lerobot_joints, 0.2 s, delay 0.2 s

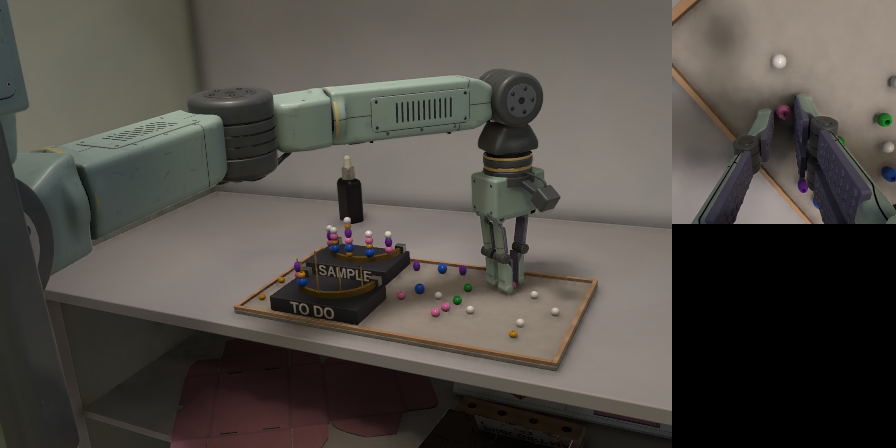R joints 5 91 92 52 88 89 79, 809 -345 28, 0 0 -100, -70 71 0, 18. Torso joints 488. Base. Camera -147 -409 431, 90 29 -32, 28 -96 -8
{"j1.pos": 4.5, "j2.pos": 90.9, "j3.pos": 92.5, "j4.pos": 52.4, "j5.pos": 87.8, "j6.pos": 88.6, "j7.pos": 78.7, "grip.pos": 15, "t1.pos": 488.2, "forward.pos": 0.0, "left.pos": 0.0, "turn_left.pos": 0.0}

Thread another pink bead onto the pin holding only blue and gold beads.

{"j1.pos": 4.5, "j2.pos": 90.8, "j3.pos": 92.6, "j4.pos": 52.3, "j5.pos": 87.8, "j6.pos": 88.4, "j7.pos": 78.7, "grip.pos": 8, "t1.pos": 488.2, "forward.pos": 0.0, "left.pos": 0.0, "turn_left.pos": 0.0}
